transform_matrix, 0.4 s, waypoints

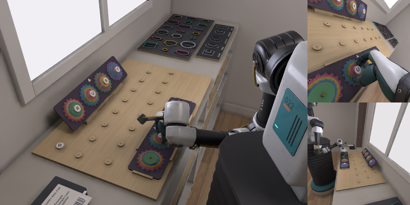R 253 -362 42, 0 -2 -100, 4 -100 2, 41, tips 15 19 124, 24 75 125, 6 73 125, -10 42 60, -22 41 55. Base. Camera 397 357 756, -12 -78 -61, -99 13 2
matrix: 0.999 0.043 0.003 0.253 0.043 -0.999 -0.021 -0.362 0.002 0.021 -1.000 0.042; gripper: 0.041; thumb: 0.015 0.019 0.124; index: 0.024 0.075 0.125; middle: 0.006 0.073 0.125; ring: -0.010 0.042 0.060; little: -0.022 0.041 0.055
base: 0.000 0.000 0.000

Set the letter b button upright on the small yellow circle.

matrix: 0.999 0.043 0.002 0.253 0.043 -0.999 -0.022 -0.362 0.001 0.022 -1.000 0.057; gripper: 0.034; thumb: 0.015 0.026 0.123; index: 0.024 0.072 0.125; middle: 0.006 0.071 0.125; ring: -0.010 0.040 0.065; little: -0.021 0.039 0.059
